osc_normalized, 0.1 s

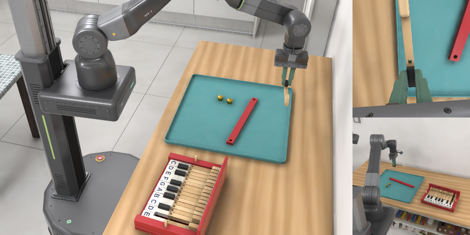R 749 108 115, 0 0 -100, -100 -2 0, 11. Base. Camera 610 -1197 965, -16 76 -63, 98 20 -1

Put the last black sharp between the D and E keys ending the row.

[-0.063, -0.131, 0.028, 0.003, -0.009, 0.070, 1.00, 0.000, 0.000, 0.000]
